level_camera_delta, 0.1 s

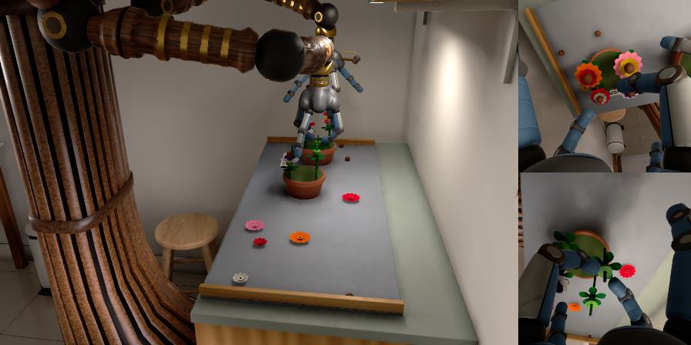R 170 500 1347, 0 100 0, 81 0 -59, 25, tips 0 -22 162, 121 0 175, 0 22 163, -121 0 174. L 218 428 1584, 0 100 0, 35 0 -94, 57, tips 0 38 169, 146 0 157, 0 -38 169, -146 0 158. Base. Camera 1511, -1 41 91, 100 3 0

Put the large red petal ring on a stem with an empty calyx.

R486479488500498500518t500491500i515500490m500510500r484500490 L498500488500503500499t500500500i499500500m500501501r500500500 B500500500
